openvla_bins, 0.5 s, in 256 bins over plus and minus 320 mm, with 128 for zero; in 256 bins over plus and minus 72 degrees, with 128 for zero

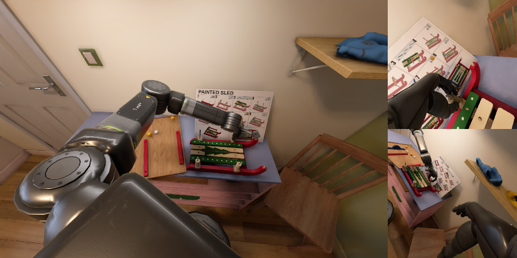R 600 95 245, 0 66 75, -35 -71 62, 96, tips 15 -12 123, 21 106 124, 4 106 125, -13 107 122, -28 104 102. L 225 44 708, 2 66 75, -59 62 -52, 13, tips 15 -33 125, 24 -60 125, 6 -62 125, -10 -43 56, -22 -42 51. Base. Head 34 49. Camera 659, 0 -66 -75

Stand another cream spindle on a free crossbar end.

128 128 128 128 128 128 255 128 128 128 128 128 128 128 128 128 128 128 128 128 128 128 128 128 127 128 128 128 77 128 136 129 128 123 129 128 122 129 128 128 130 128 128 129 128 128 128 128 128
